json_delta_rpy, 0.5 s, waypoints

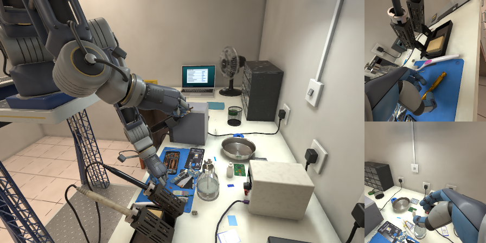R 695 -233 349, -2 72 -69, 100 1 -1, 24, tips 13 21 104, 20 58 105, 5 58 105, -9 34 55. L 597 -184 12, 0 0 -100, -85 53 0, 12, tips 14 -22 91, 15 -57 92, 5 -36 63, -9 -34 55. Camera 813 -630 516, -21 87 -45, 98 20 -6

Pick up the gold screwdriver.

{"right": {"index": {"index_x": 0.0, "index_y": 0.2, "index_z": 0.0}, "middle": {"middle_x": 0.0, "middle_y": 0.1, "middle_z": 0.0}, "ring": {"ring_x": 0.0, "ring_y": 0.0, "ring_z": -0.1}}, "left": {"position": {"x": -0.1, "y": -0.1, "z": -9.4}, "rotation": {"roll": 0.0, "pitch": -0.1, "yaw": 0.0}, "grip": 0.15, "thumb": {"thumb_x": 0.0, "thumb_y": 0.2, "thumb_z": 0.1}, "index": {"index_x": 0.0, "index_y": -0.1, "index_z": 0.0}, "middle": {"middle_x": 0.0, "middle_y": -0.2, "middle_z": 0.2}, "ring": {"ring_x": 0.0, "ring_y": 0.0, "ring_z": -0.1}}}
